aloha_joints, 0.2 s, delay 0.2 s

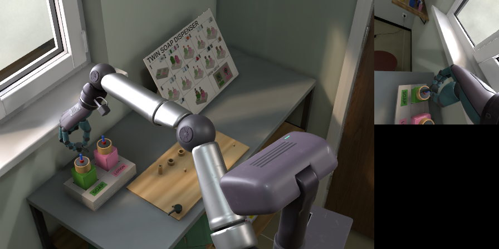R joints 40 56 41 40 -1 77 -65, 679 -188 216, -5 0 -100, 69 73 -3, 19, tips 15 29 124, 24 63 125, 6 63 125, -10 43 56, -22 41 51. Torso joints 609. Base. Camera -155 716 1354, 34 -66 -67, -89 -45 -1
[0.705, 0.981, 0.721, 0.701, -0.015, 1.337, -1.130, 0.19, 0.015, 0.029, 0.124, 0.024, 0.063, 0.125, 0.006, 0.063, 0.125, -0.010, 0.043, 0.056, -0.022, 0.041, 0.051, 0.609, 0.000, 0.000, 0.000]

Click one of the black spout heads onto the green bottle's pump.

[0.706, 0.985, 0.705, 0.737, -0.020, 1.297, -1.104, 0.04, 0.017, 0.045, 0.119, 0.022, 0.055, 0.123, 0.006, 0.057, 0.122, -0.010, 0.043, 0.056, -0.021, 0.041, 0.052, 0.609, 0.000, 0.000, 0.000]
